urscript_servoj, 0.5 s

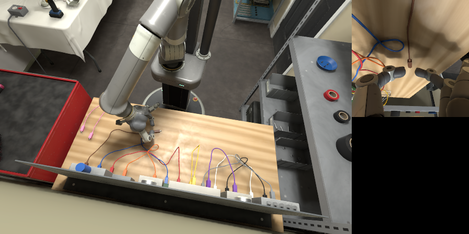R joints -30 22 -46 118 -118 -81 -33, 466 36 891, -16 40 -90, -94 -33 2, 20, tips 0 -23 158, 30 124 157, 0 21 160, -30 123 159. Torso joints 644. Base. Camera 760 216 1666, -45 -11 -89, -30 95 3
servoj([-0.5276, 0.3883, -0.7988, 2.0631, -2.0603, -1.4161, -0.5835])
rq_move(221)
set_thumb([0.000, -0.023, 0.158])
set_index([0.030, 0.124, 0.157])
set_middle([0.000, 0.021, 0.160])
set_ring([-0.030, 0.123, 0.159])
set_torso([0.644])
set_base([0.000, 0.000, 0.0000])

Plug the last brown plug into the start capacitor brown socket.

servoj([-0.5047, 0.4231, -0.7763, 2.0249, -2.0560, -1.4697, -0.6075])
set_thumb([0.000, -0.024, 0.158])
set_index([0.030, 0.125, 0.157])
set_ring([-0.030, 0.125, 0.156])
set_base([0.000, 0.000, 0.0003])
